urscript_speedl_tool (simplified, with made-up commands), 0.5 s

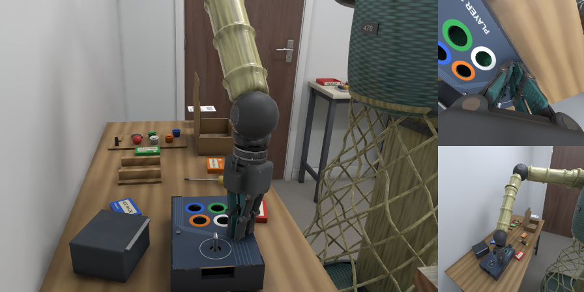R 59 415 585, -5 100 -6, 72 0 -69, 7. Base. Camera 495, 1 38 92, 100 -3 0

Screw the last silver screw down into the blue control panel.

speedl(in_tool([0.015, -0.027, -0.001, 0.15, -0.01, 1.95]), a=5)
rq_move(255)
set_base([0.000, 0.000, 0.000])
